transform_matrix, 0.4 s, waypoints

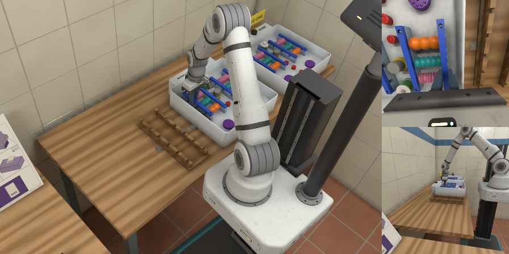R -124 -478 90, 0 0 -100, 100 8 0, 13. Base. Camera 712 370 1255, -47 -47 -75, -76 65 7
matrix: -0.083 0.997 0.001 -0.124 0.997 0.083 -0.002 -0.478 -0.003 0.001 -1.000 0.090; gripper: 0.013
base: 0.000 0.000 0.000

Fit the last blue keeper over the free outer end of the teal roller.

matrix: -0.082 0.997 0.002 -0.123 0.997 0.082 -0.002 -0.477 -0.003 0.001 -1.000 0.087; gripper: 0.000
